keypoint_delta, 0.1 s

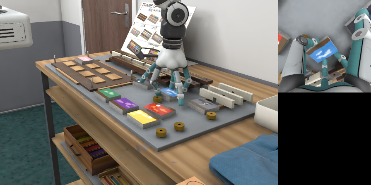R 95 338 905, -4 100 5, 84 0 54, 60, tips 0 -37 147, 105 -34 136, 22 31 147, -22 31 147, -107 -34 134. Base. Camera 369, 0 36 93, 100 0 0

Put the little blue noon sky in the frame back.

R498496503513501507486501491t500509497i494502504m496493497r504494498l506502504 B500500500
